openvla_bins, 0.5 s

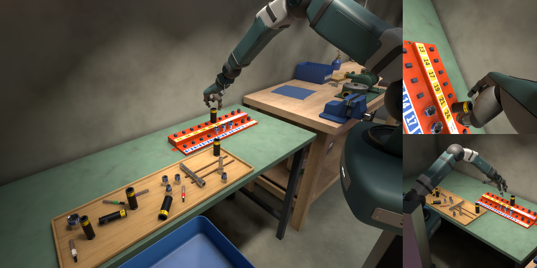R 62 -134 1051, 20 70 68, -82 -27 51, 27, tips 16 18 124, 15 76 125, 6 44 74. Base. Camera 554, -3 -87 -49

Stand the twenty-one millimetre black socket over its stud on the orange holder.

129 163 73 135 110 112 72 128 128 128 128 128 128 128 128 128 128 128 128
